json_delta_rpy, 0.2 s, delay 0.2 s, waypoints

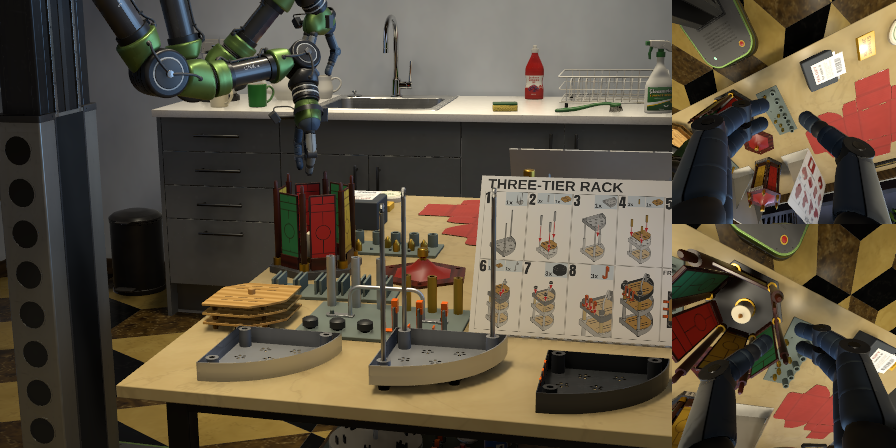R 444 155 223, -7 12 -99, -51 85 14, 24, tips 0 -21 146, 12 20 147, -12 20 147. L 404 399 414, 0 -1 -100, 49 87 0, 33, tips 0 25 145, 12 -24 146, -12 -25 146. Base. Camera 1209 -2120 639, -29 93 -22, 96 29 -2

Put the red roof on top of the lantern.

{"right": {"position": {"x": 0.0, "y": 0.0, "z": -25.0}, "rotation": {"roll": -0.1, "pitch": -0.2, "yaw": 0.0}, "thumb": {"thumb_x": 0.0, "thumb_y": 0.4, "thumb_z": 0.0}, "index": {"index_x": 0.0, "index_y": -0.8, "index_z": -0.1}, "middle": {"middle_x": 0.0, "middle_y": 0.1, "middle_z": 0.0}}, "left": {"position": {"x": -0.4, "y": 0.6, "z": -0.5}, "thumb": {"thumb_x": 0.0, "thumb_y": 0.1, "thumb_z": 0.0}, "index": {"index_x": 0.0, "index_y": -0.1, "index_z": -0.1}, "middle": {"middle_x": 0.0, "middle_y": -0.1, "middle_z": -0.1}}}
